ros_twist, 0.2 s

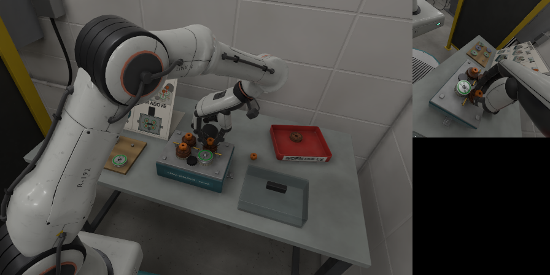R 533 -225 124, 0 0 -100, 9 100 0, 17, tips 22 45 177, 34 84 178, 9 84 178, -15 61 79, -31 59 72. Base. Camera -69 -295 699, 72 10 -68, 18 -98 4

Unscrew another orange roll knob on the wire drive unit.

twist: {linear: {x: 0.002, y: 0.001, z: 0.014}, angular: {x: -0.01, y: 0.01, z: -0.54}}
gripper: {position: 0.004}
thumb: {thumb_x: 0.000, thumb_y: -0.055, thumb_z: 0.015}
index: {index_x: 0.006, index_y: 0.030, index_z: 0.008}
middle: {middle_x: 0.001, middle_y: 0.022, middle_z: 0.009}
ring: {ring_x: 0.000, ring_y: 0.000, ring_z: 0.000}
little: {little_x: 0.000, little_y: 0.000, little_z: 0.000}
cmd_vel: {linear: {x: 0.000, y: 0.000}, angular: {z: 0.00}}
